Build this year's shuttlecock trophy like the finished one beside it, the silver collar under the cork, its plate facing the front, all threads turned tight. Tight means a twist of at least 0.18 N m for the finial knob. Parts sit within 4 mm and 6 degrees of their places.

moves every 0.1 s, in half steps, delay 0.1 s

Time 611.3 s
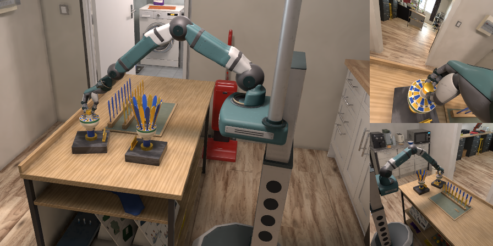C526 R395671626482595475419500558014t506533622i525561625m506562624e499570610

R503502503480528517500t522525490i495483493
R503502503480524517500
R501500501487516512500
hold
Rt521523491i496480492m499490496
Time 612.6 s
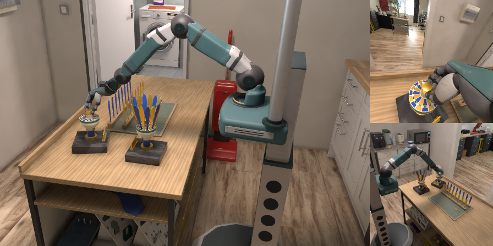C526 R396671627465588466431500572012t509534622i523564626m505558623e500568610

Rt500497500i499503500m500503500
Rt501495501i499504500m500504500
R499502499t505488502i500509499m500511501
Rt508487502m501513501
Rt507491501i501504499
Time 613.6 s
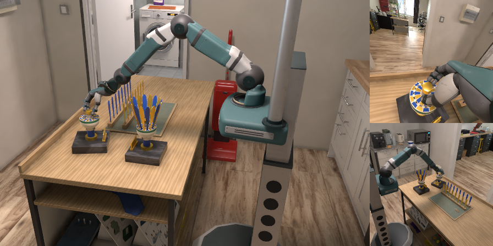C526 R395670627465587466431500572038t515521624i524573625m506573626e500568610

R496464499503496500500t500484500i500516500m500516500
R497470497507492496500t500473500i500527500m500527500
R497484497511486492500t500472499i500524500m500528500
R496496496517480489500
R496502496520476489500i500507498
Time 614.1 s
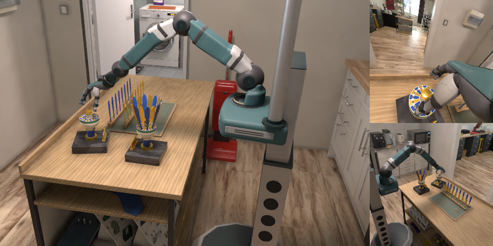C526 R395664627471591470426499567094t515493624i524601626m506602626e502565610

R496502496521474488500i500504499
R496502496520472486500
R496502496520474486500
R497504497519474488500
R497504497519474488500
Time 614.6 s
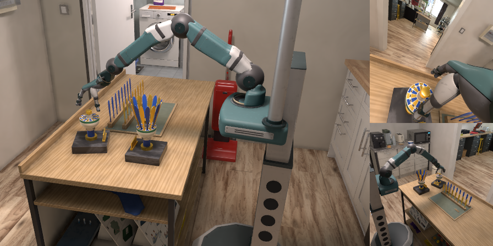C526 R394665626488598482411498546096t515488623i524606624m506606626e500567609

R497510497516476490500
R499520499511482492500
R499530499507490496500
R499538501
R501540501
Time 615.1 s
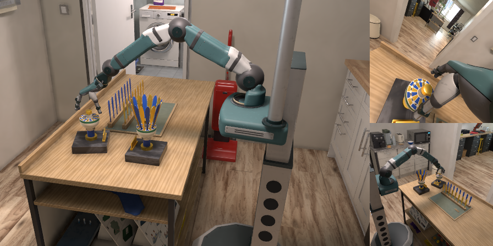C526 R394670626497600492405500531096t515488623i524606624m506606626e498571609

R501536501
R500532500
R500530500
R500522500
hold
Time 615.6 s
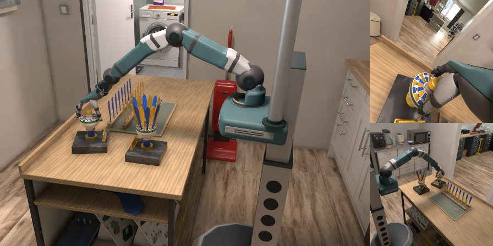C526 R394679626497600492405500531096t515488623i524606624m506606626e495576610

hold
Rt500506501i500497501m500497499
Rt500508501i500488501m500489499
Rt500508501m500489500
Rt500506500i500493500m500494500
Rt500501500i500501500m500499500
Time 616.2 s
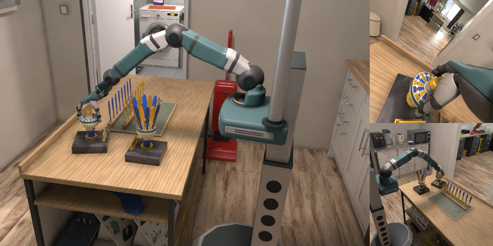C526 R394680626497600492405500532087t515495624i524596626m506597625e495577610

Rt500510502i499496501m500496500
Rt501520502i499490501m500491500
Rt501530501i499485501m500486499
hold
R500500500504494499500t501529500i499486501m500486499
R500500500509488497500
R499500499513482496500
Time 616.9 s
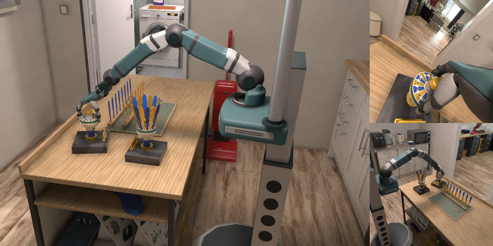C526 R394680626498600493405500530083t516497625i524595625m506595625e495577610

R499500496516476496500
R500500494517476497500t495529500
R499500493516476496500
R499500493511480497500t488529499i501485501
R499500493508486500500t486528499m502488499
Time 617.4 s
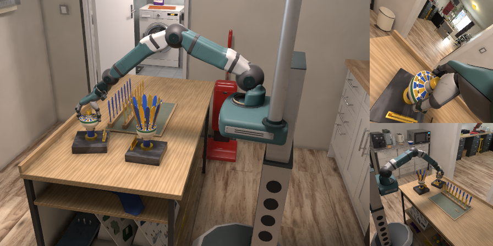C526 R394679627501600506401500512082t524498625i523596625m505594625e495577609

R499500493506492500500t484528499
hold
Rt483528499m502487499
hold
R501500501500500500500t482528499i501485501
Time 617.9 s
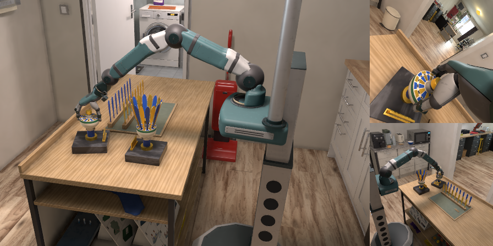C526 R394679627501600509400500508082t522498625i524596625m506594625e495577609

hold
R500500500t481528498
hold
Rt484527499i499486501m501488499
Rt493512501i500493501m500494500
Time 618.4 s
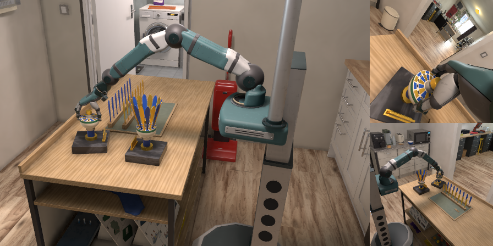C526 R394679627500600509400500509083t521498625i525596625m507594625e495577609

Rt501500500i499500500m499500500
Rt501498500i500502500m499502500
Rt500496500i499504500m499504500
Rt496491499i499508499m500511500
R499500496t494492498i498507499m500510500
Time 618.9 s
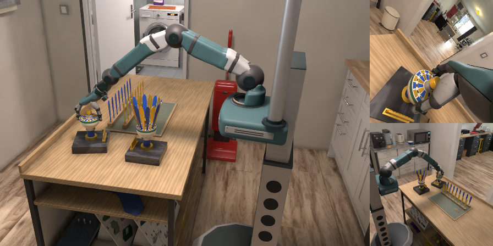C526 R394679628500600509400500508089t522494624i526599625m507597625e495577609

R499500496t495495499
R500500497
R501490496501498499500t498501500
R500476494503496500500
R500460494t499500500
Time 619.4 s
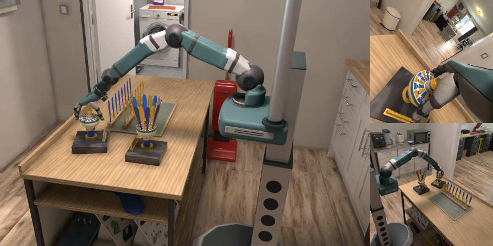C526 R394679627501600510400500507096t516488623i524606624m507607626e495577609

R500448497500500500500
R500446500
R500450503
R500466503
R500484500
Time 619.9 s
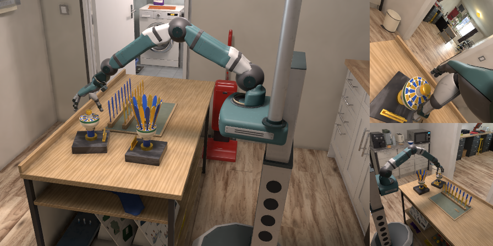C526 R394666626501599510400500506096t515487623i524606624m507607626e498570608

hold
hold
hold
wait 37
Rt500514502i500486502m499490500
R500502500503498500500t500517502i500484502m499488500
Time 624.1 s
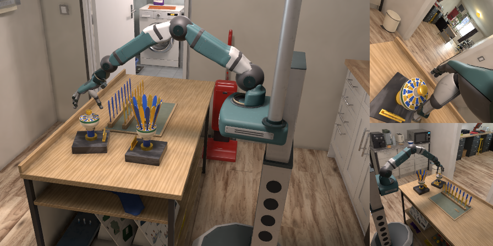C526 R394665626501599510400500506096t515488623i524606624m507607626e499569608

R500502500504494501500t500515501i500486501m500489500
R500504500507492502500t500510500i500491500m500489500
R501504499507490502500t500509500i500491500m500488500
R501506499510488502500t500511500i500491500m500488500
R500506497511486503500t500510500i500491500m500488500
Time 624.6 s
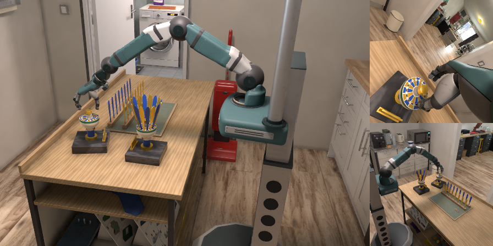C526 R394665626499599515400499499061t515509625i524584626m506587626e499569607

R500506497511486503500t500509500i500489500m500488500
R501506499513484502500t500507500i500494500m500495500
R503506497514484503500t500502499i500495499m500494499
R501508496514482503500i500497499m500499499
R500508497514482503500t500504499i500495499m500496499
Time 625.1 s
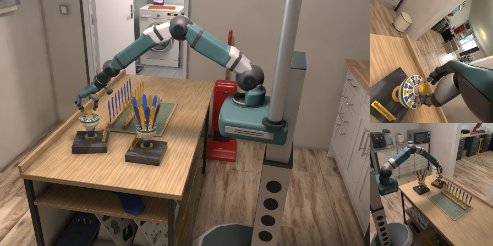C526 R394667626493596526401497485039t515520624i524573625m506574625e499569607

R501510499514484503500t500502500i500499500m500498500
R503508497514484503500t500507499i499497499m500497499
R503506497514484503500t500499500i500501500m500501500
R501508499513486502500t500499501i500502501m500500501
R501508499513488502500m500501501
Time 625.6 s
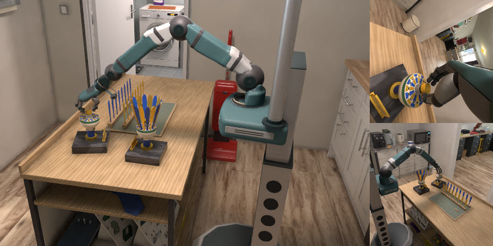C526 R394669625486592538405498470033t515523624i523570625m506572624e499569606

R500506500511488503500i500501500
R501504499510490502500
R501504499508492500500t500507500i500494500m500495500
R501504499506494500500i500495500
Rt500507499i500495500m500495500
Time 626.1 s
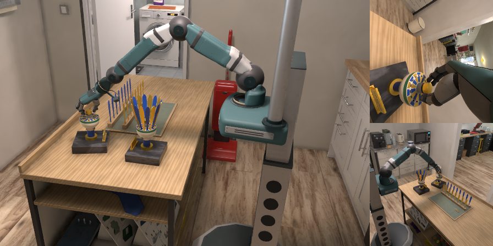C526 R394670625481588544408500461030t515525625i524569626m506570625e499569605

Rt500506500i500494500m500495500
Rt500500499m500495500
R499498501492510497500i500500499m500495500
R499498504480520494500t500507498i499496499m500498499
R497498506476526492500t501519495i499491497m500494497
